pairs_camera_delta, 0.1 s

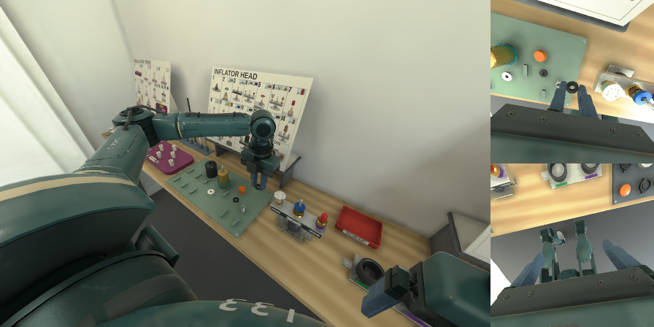R 209 205 181, 0 80 60, 79 37 -49, 110. L 44 69 536, 0 80 59, 79 37 -50, 23. Base. Camera 489, 0 -80 -60

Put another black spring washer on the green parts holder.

R: position x=+0 y=+0 z=+0 | L: position x=-18 y=+24 z=+34 rotation rx=+0.1 ry=-0.1 rz=+0.0 grip=-23 | base forward=+0 left=+0 turn_left=+0.0
